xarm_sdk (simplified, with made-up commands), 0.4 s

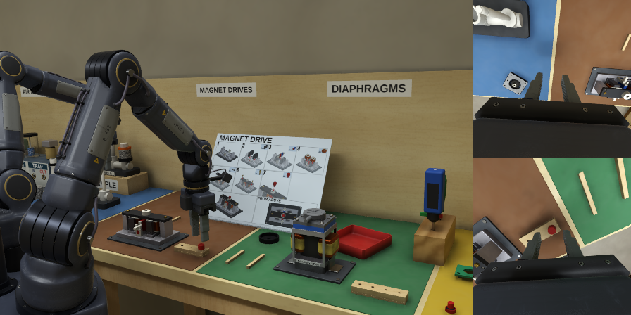R 452 -97 60, 0 0 -100, -10 -99 0, 42. L 402 400 182, 0 0 -100, 35 -94 0, 35. Base. Camera -183 -1082 499, 60 77 -20, 78 -62 -4
right.set_servo_cartesian([452.3, -96.7, 59.6, -179.9, -0.2, -5.7])
right.set_gripper_position(322)
left.set_servo_cartesian([402.0, 399.6, 182.2, -180.0, -0.1, 20.3])
left.set_gripper_position(270)
base.move(0.0, 0.0, 0.0)

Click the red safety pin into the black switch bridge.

right.set_servo_cartesian([453.7, -96.5, 36.0, -179.8, -0.2, -5.8])
right.set_gripper_position(229)
left.set_servo_cartesian([402.1, 399.5, 182.2, -180.0, -0.1, 20.3])
